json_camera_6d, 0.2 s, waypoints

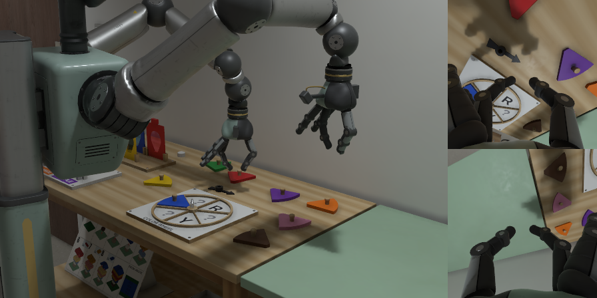R 251 -12 1371, 0 96 29, -51 -25 82, 24, tips 0 -21 145, 23 102 130, 0 20 147, -23 102 130. L 38 49 1788, -1 96 29, 99 5 -12, 23, tips 0 21 145, 23 -102 129, 0 -19 147, -23 -99 133. Base. Camera 664, 0 -96 -29
{"right": {"position": [0.251, -0.012, 1.371], "rotation": [-0.862, 0.145, -0.485, -0.506, -0.252, 0.825], "gripper": 0.024, "thumb": [0.000, -0.021, 0.145], "index": [0.023, 0.102, 0.130], "middle": [0.000, 0.020, 0.147], "ring": [-0.023, 0.102, 0.130]}, "left": {"position": [0.038, 0.049, 1.788], "rotation": [0.131, -0.289, 0.948, 0.991, 0.048, -0.122], "gripper": 0.023, "thumb": [0.000, 0.021, 0.145], "index": [0.023, -0.102, 0.129], "middle": [0.000, -0.019, 0.147], "ring": [-0.023, -0.099, 0.133]}, "base": [0.000, 0.000, 0.000]}

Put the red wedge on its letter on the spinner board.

{"right": {"position": [0.252, -0.011, 1.371], "rotation": [-0.863, 0.146, -0.485, -0.506, -0.251, 0.825], "gripper": 0.024, "thumb": [0.000, -0.022, 0.145], "index": [0.023, 0.102, 0.129], "middle": [0.000, 0.020, 0.147], "ring": [-0.023, 0.102, 0.129]}, "left": {"position": [0.043, 0.036, 1.847], "rotation": [0.130, -0.290, 0.948, 0.992, 0.042, -0.123], "gripper": 0.023, "thumb": [0.000, 0.021, 0.145], "index": [0.023, -0.102, 0.129], "middle": [0.000, -0.019, 0.147], "ring": [-0.023, -0.103, 0.129]}, "base": [0.000, 0.000, 0.000]}
